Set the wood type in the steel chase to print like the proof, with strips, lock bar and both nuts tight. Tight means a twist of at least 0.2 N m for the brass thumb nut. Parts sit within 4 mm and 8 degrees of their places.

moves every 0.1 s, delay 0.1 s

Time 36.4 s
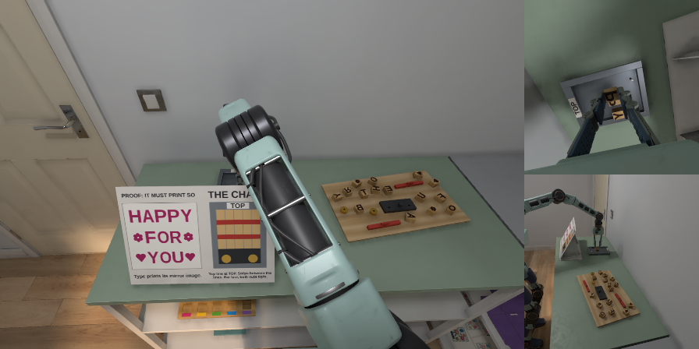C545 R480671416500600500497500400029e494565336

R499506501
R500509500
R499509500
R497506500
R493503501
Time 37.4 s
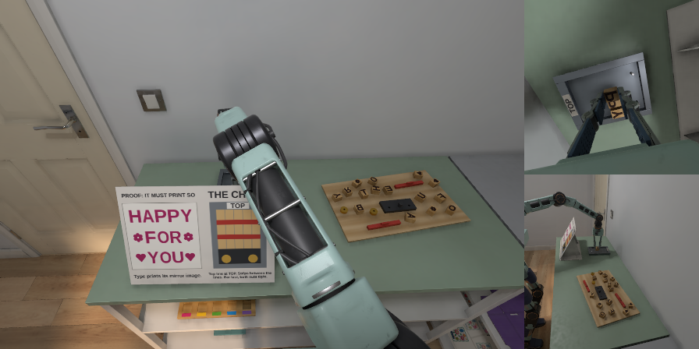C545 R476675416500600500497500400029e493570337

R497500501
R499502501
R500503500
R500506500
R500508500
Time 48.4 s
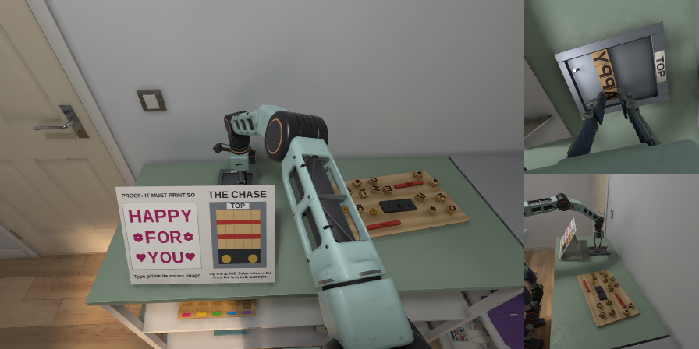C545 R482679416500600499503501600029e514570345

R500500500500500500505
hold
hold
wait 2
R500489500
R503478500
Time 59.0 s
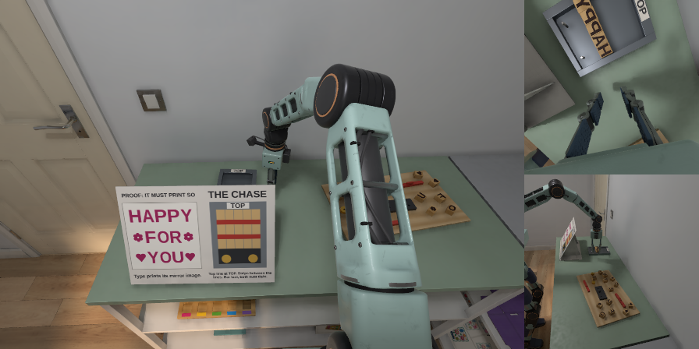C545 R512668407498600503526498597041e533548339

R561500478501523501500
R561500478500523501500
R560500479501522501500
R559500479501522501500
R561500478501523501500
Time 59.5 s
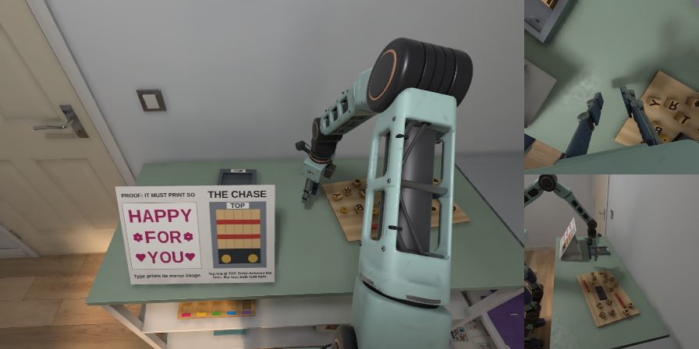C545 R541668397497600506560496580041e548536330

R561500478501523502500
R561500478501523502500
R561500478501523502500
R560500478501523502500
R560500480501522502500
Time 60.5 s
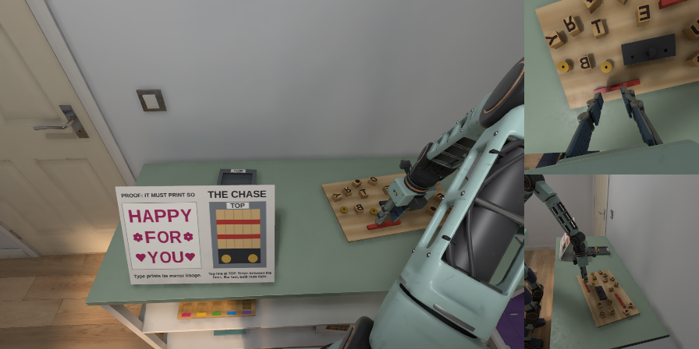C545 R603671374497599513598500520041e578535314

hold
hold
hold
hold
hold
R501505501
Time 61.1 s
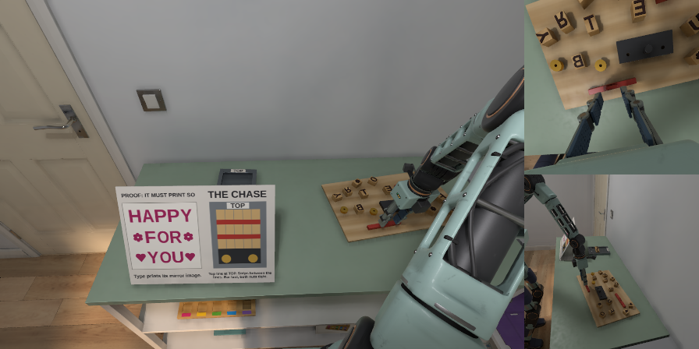C545 R605672374497599513598500519041e580537314

R502511502
R502513503
R501511502
R500508501
R499505500
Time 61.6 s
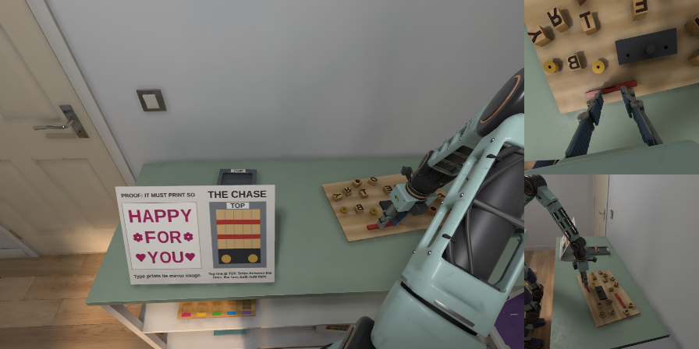C545 R606677375497599513598500519041e581540316

hold
R500500500
R500500500500500500479
hold
R500500500
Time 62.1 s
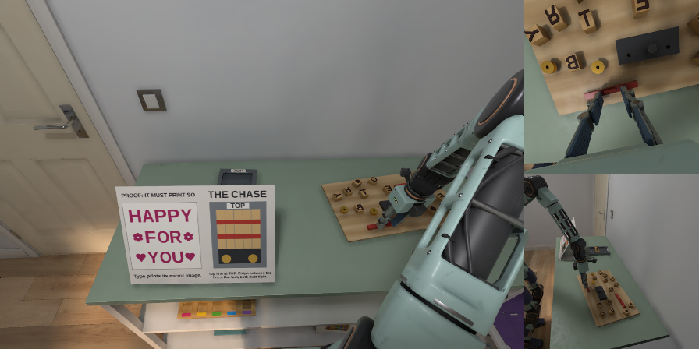C545 R606678375498599513598500519040e581541317

hold
hold
hold
hold
hold
R500488500
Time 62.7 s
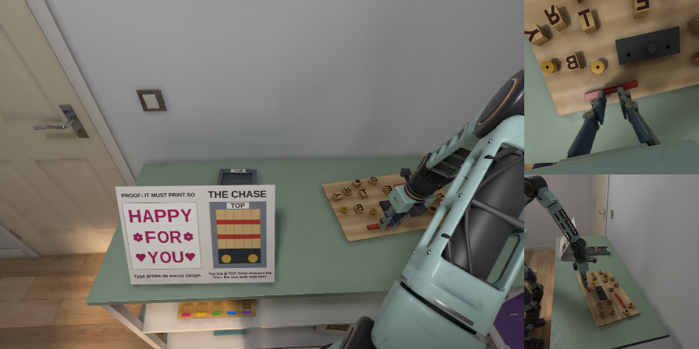C545 R606678375497599513598500519027e581541317

R498475501
R490467505
R479467511
R464477520500501500500
R452487527500502500500
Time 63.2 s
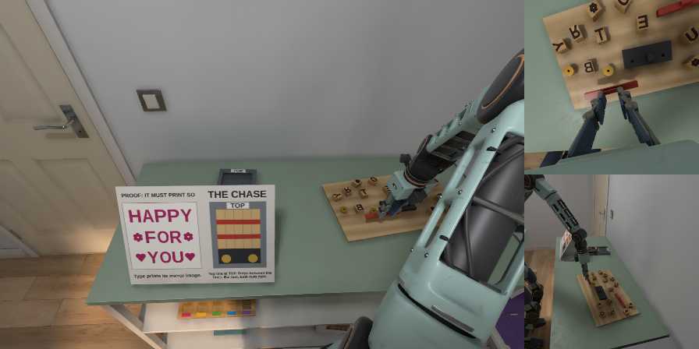C545 R599664378498599513598500519027e576533314

R446495529499503500500
R446498527500503500500
R445500524500503500500
R443500523500503500500
R443500522500503500500
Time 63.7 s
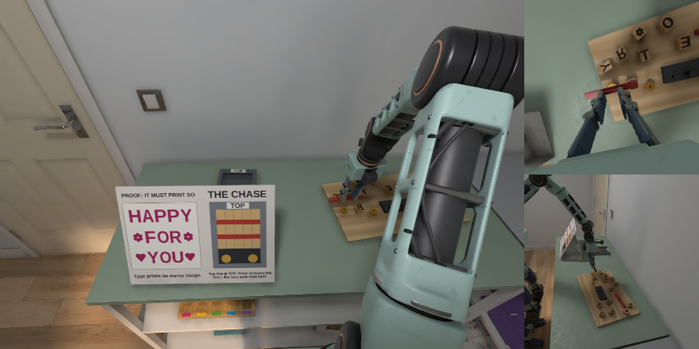C545 R570662393498599512599500514027e558531322

R443500521501503500500
R441500518501503500500
R441500516501504500500
R440500514500504500500
R440500512500503500500
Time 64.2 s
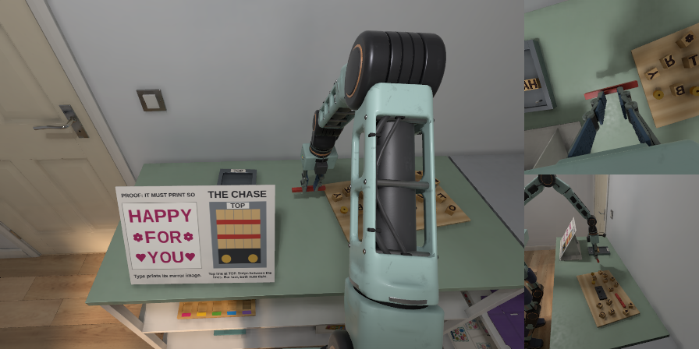C545 R538662403499599513600500507027e538533329

R440500510500503500500
R439500508501503500500
R440500505501503500500
R440500504500503500500
R439501502500503500500
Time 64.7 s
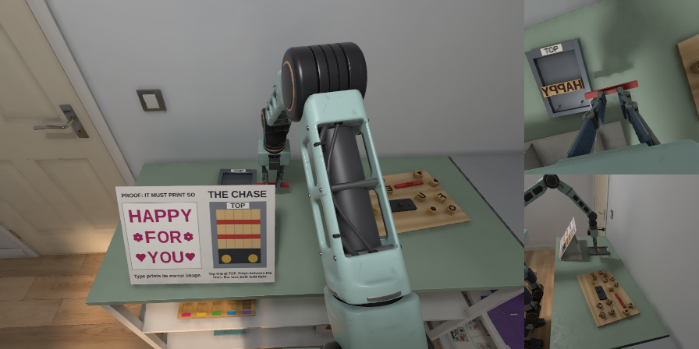C545 R505662407500599513600500501027e518537331

R440504501501503501500
R443507499501502501500
R453512498500501500500
R469519499
R485521501
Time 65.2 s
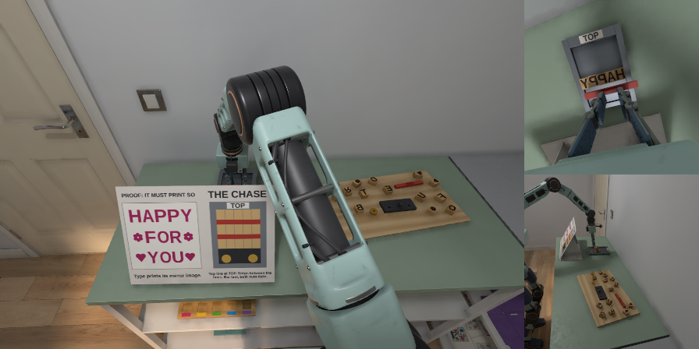C545 R476667407501599513600500497027e501545330

R495514501
hold
R500500499
hold
hold
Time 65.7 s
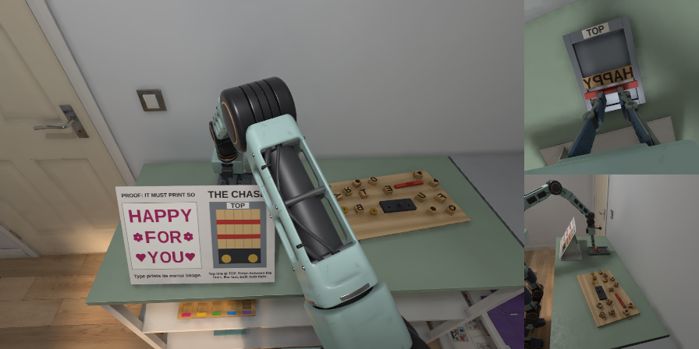C545 R473672407500599513600500497027e498550332

R500503500500501500500
R500507499
R499509499
R499508500
R500506500
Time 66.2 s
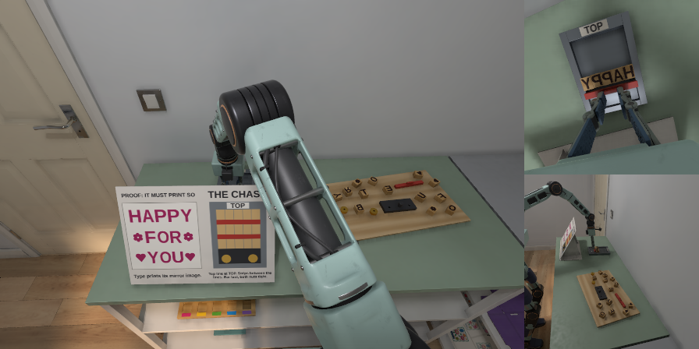C545 R473674407500599513600500496027e497551332

R500506500
R500506500
R500506501
R500505503
R500504506
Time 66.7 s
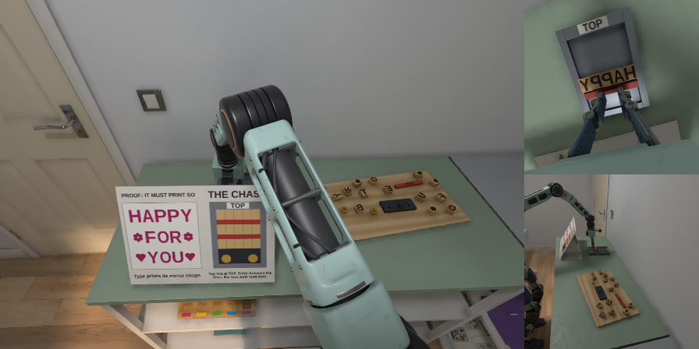C545 R473678407500599513600500496027e497553333

R501502509
R501500510
R501500512
R500500513
R500500515
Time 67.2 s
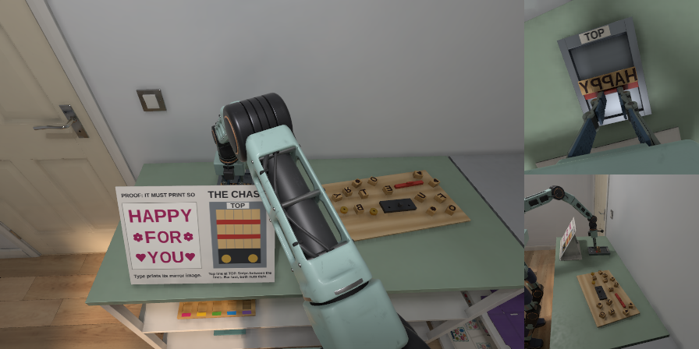C545 R474678412500599513600500496027e498558335

R500500517
R501500518
R501500518
R500500516
R500500514
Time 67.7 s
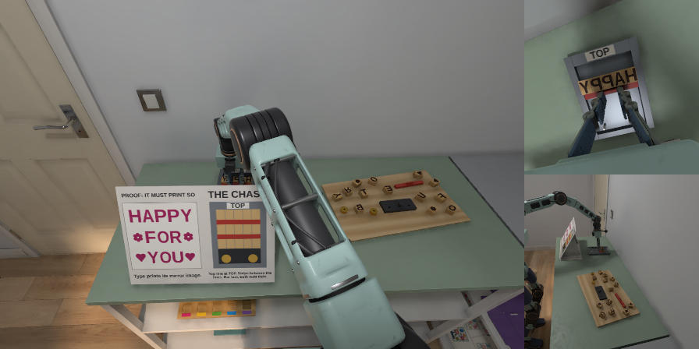C545 R474678420500599513600500496027e499566339

R500501512
R500500511
R500500509
R500500508
R500500506
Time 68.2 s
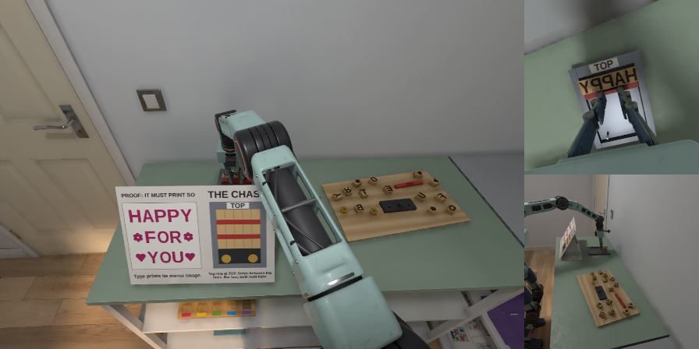C545 R474678427500599513600500496027e500574341

R500501504
hold
hold
R500500500500500499515
R500500500500500499508
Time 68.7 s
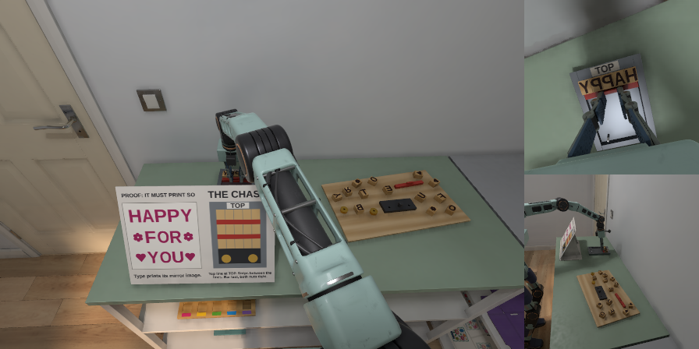C545 R474678428500599513600500496027e500577342

hold
hold
hold
hold
R500488500
R504477500
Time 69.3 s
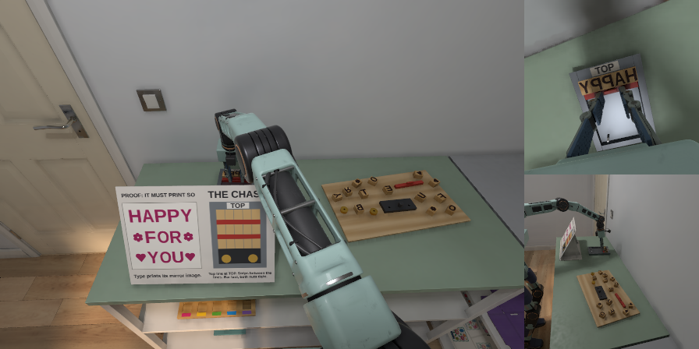C545 R474678428501599513600499496035e500577342

R520475500500499500500
R540481499499497500503
R554488498499494500500
R559494497498492499506
R562498497498490498500
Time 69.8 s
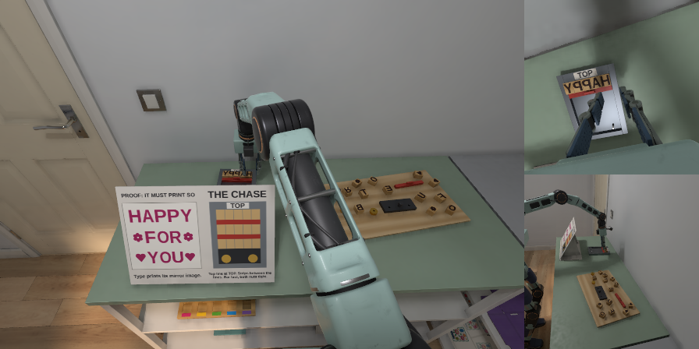C545 R492668428501599513600499503040e508563341

R562500498498489499500
R563500497498489499500
R562500498498490499500
R561500498499490498500
R561500498499489498500
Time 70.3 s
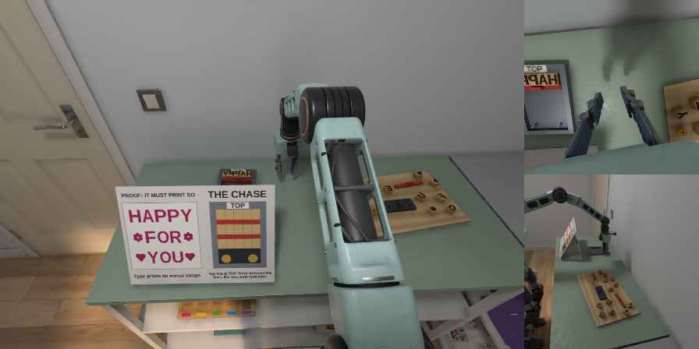C545 R526668427501600510597497522041e527557342

R561500497498489499500
R563500498498489499500
R563500498499489499500
R561500498499490499500
R562501498498490499500
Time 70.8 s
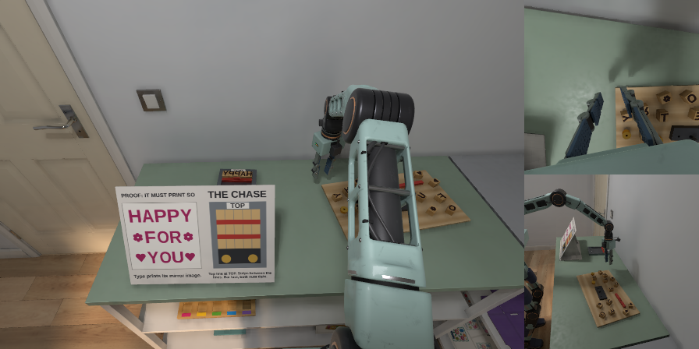C545 R560668425501600508591495542041e546558342

R561501498498490499500
R557503498499491499500
R551505498500494499500
R538510499500497499500
R524513499
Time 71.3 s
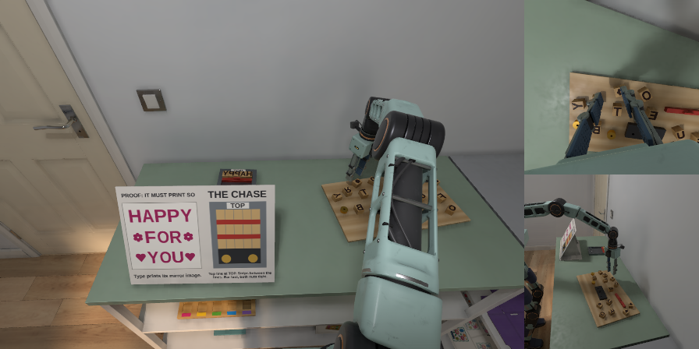C545 R590669424502600506583496555041e563569341

R512509500500499499500
hold
R500500500
hold
hold
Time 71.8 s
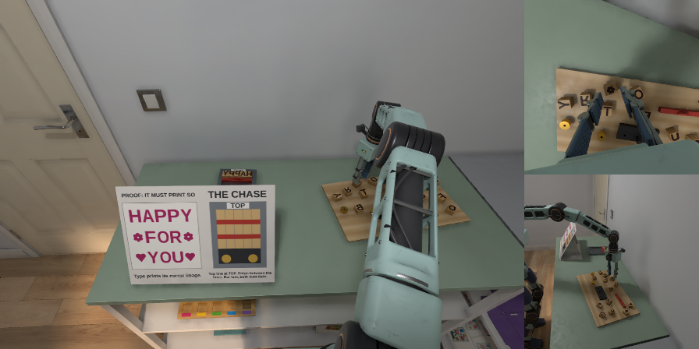C545 R595672424502600506582495557041e566575341

hold
hold
R499500501
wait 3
R499505500500501500500
R499510500
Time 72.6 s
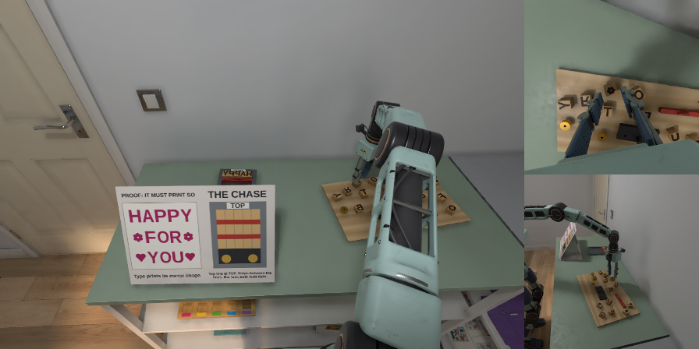C545 R594672424502600506582495556041e565575341

R499513500
R500511501
R500508501
R500504501
R500501500
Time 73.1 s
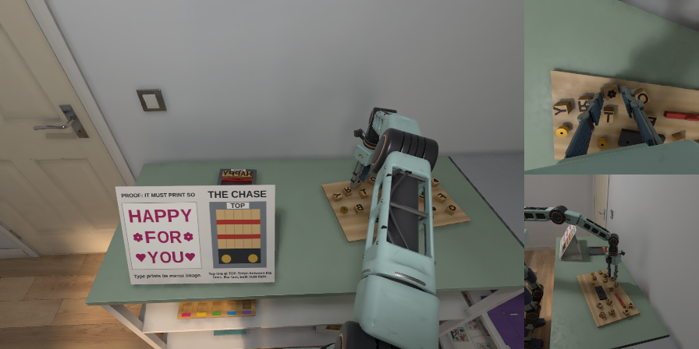C545 R594678424502600505583495556041e565579342

hold
R500500500500500500481
hold
hold
hold
hold
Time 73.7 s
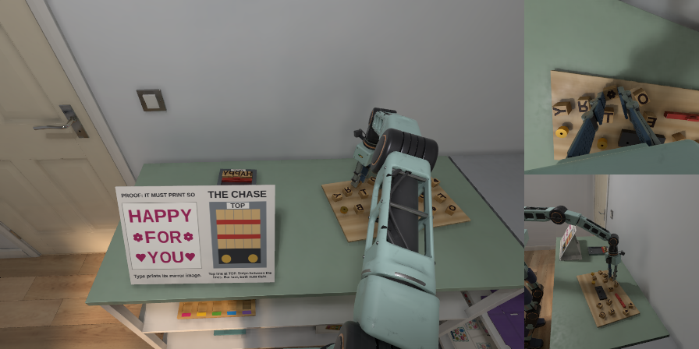C545 R594678424502600506583495556029e565579342

hold
R500500500500500500504
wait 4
R500488500
R498475500
R485468499500499500500
R467472497500497501500
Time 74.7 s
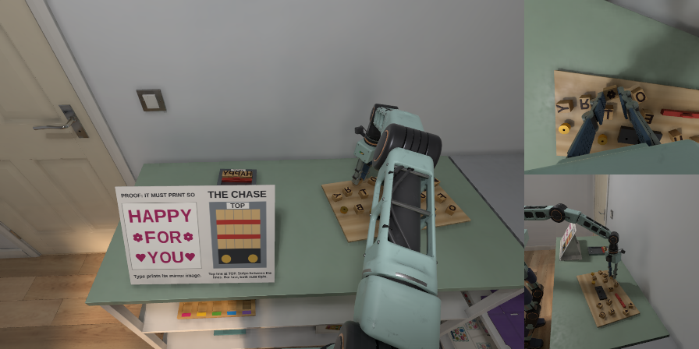C545 R594675424503600506583495556029e565575341

R451480496499493500500
R443489494499489500500
R439496494499487500500
R439498494499486501500
R437500494499485501500
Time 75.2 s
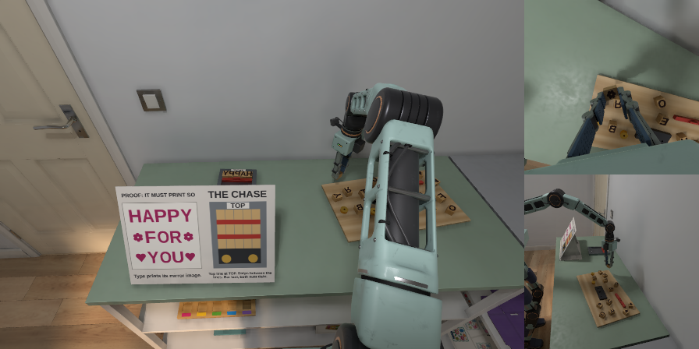C545 R568664422502600506574495567029e554556340

R437500494500485500500
R438500494500485500500
R438500494499485501500
R438500495499486501500
R438500495500486501500
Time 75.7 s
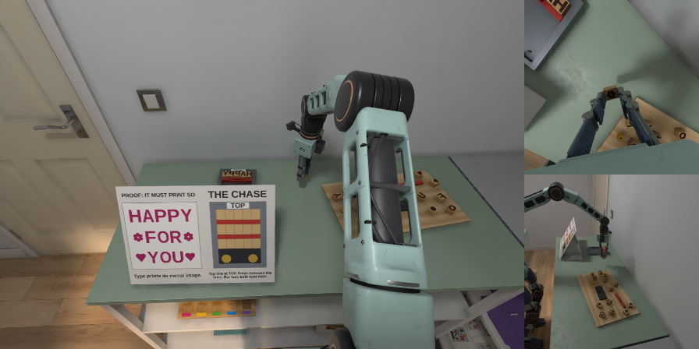C545 R534664419500600505552496585029e540550339

R437500494500485501500
R438500494500485500500
R439500495500486500500
R437500495500485501500
R438501495501485501500
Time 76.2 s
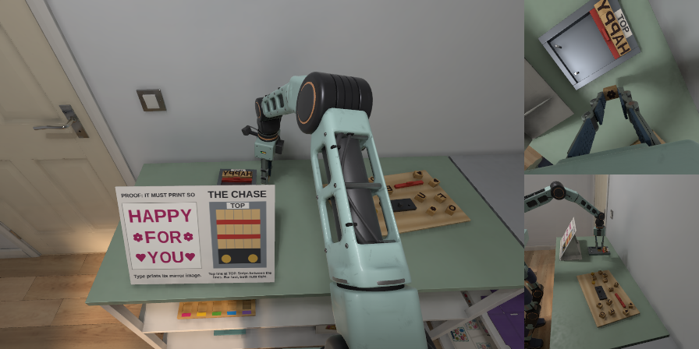C545 R500664416498600505527496596029e525551340

R438502494501486501500
R441505494501489500500
R449508496501493500500
R465515497500496500500
R481518499500498501500
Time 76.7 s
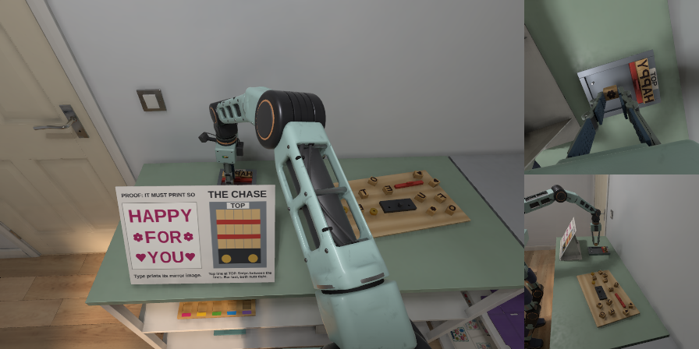C545 R469666413497600505505495600029e509558340

R493513500
hold
hold
hold
R500502500500500499500
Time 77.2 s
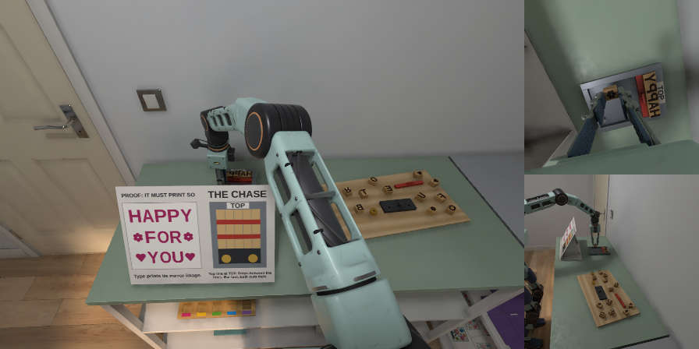C545 R463671413496600505503495600029e506563341

R499504500
R499509499500501499500
R500513500
R501514500500500500500
R500512500
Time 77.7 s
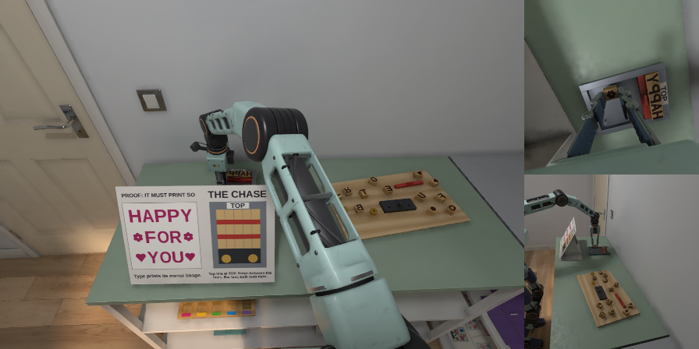C545 R463674413497600505504495600029e504566341

R500508500
R500504500
R500502500
hold
hold
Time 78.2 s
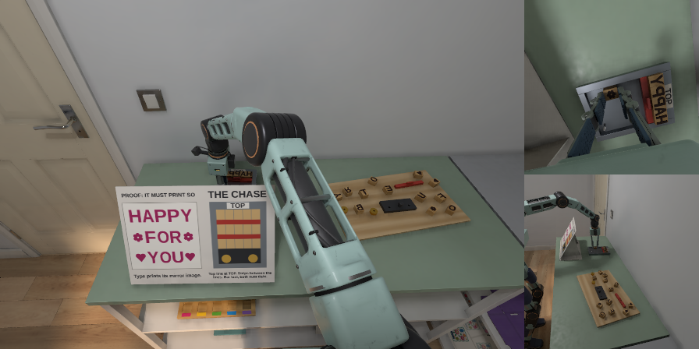C545 R463678413497600505504495600029e504568342

hold
R500500500500500500515
R500500500500500500505
hold
hold
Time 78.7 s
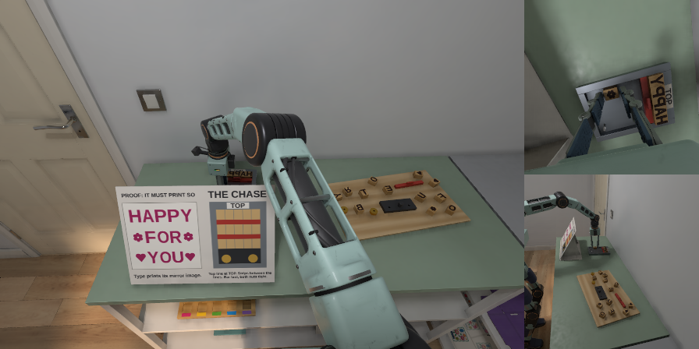C545 R463678413497600505504495600038e504568342

hold
hold
R500488500
R504477500500501500500
R520474500500506500500
R539481500499513500504
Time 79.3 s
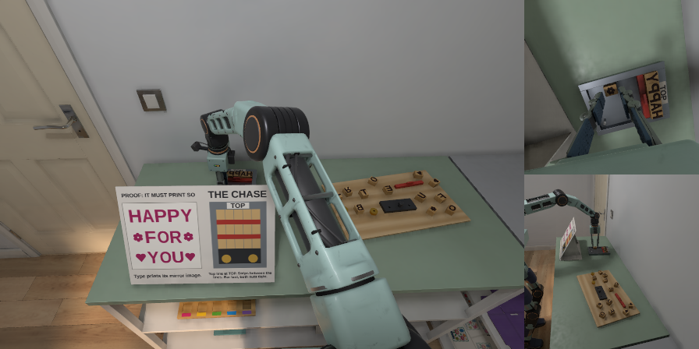C545 R465672413497600505505495600034e505565341

R553489501498526501500
R559494501498537502506
R561498501498543501500
R561499500498546501500
R561500500498547501500
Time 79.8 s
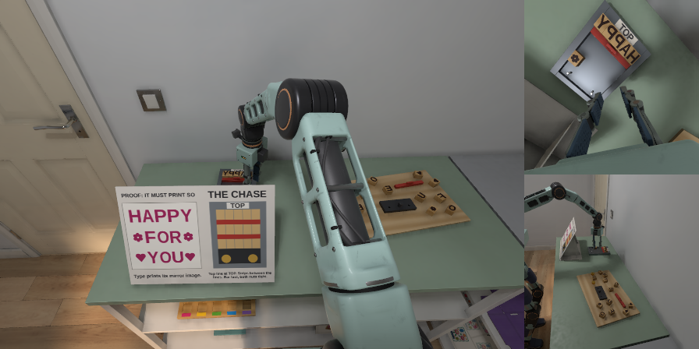C545 R494668413497600504561498579041e518552339

R560500500498546500500
R560500500498546500500
R561500501498547500500
R560500501498546500500
R560500500498546500500
